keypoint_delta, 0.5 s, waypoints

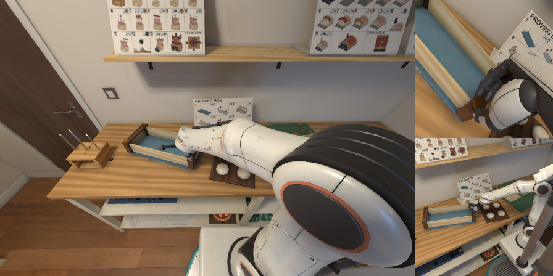R -92 606 488, 0 100 0, -5 0 100, 22, tips 21 45 177, 34 88 178, 9 87 177, -14 57 93, -30 56 84. Base. Head 0 44. Camera 1615, 0 69 72, 100 0 0

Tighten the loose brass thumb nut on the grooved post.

R501500500488499517510499480t502516496i499494498m499495498r500500492l501502493 B500500500
